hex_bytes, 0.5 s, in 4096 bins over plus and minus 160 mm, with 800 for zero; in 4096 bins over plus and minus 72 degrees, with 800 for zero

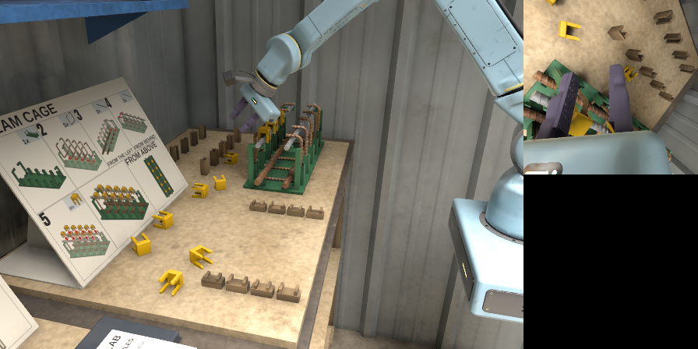R -59 275 1004, -61 78 15, -56 -56 61, 34. Base. Camera 468, 0 39 92, 100 0 0

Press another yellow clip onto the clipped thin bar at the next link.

99A564C458BB71ECE989C800800800
